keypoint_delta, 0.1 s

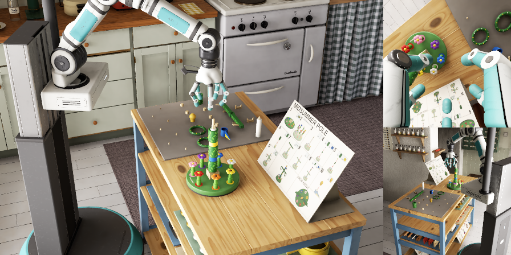R 59 974 1880, 0 100 0, 92 0 38, 82, tips 0 -49 146, 46 -15 146, 29 39 146, -29 39 146, -46 -15 146. Base. Camera 2073, 0 50 86, 100 1 0

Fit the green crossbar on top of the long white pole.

R510520546502502493504498510t500500500i500500500m500501500r500500500l500500500 B500500500
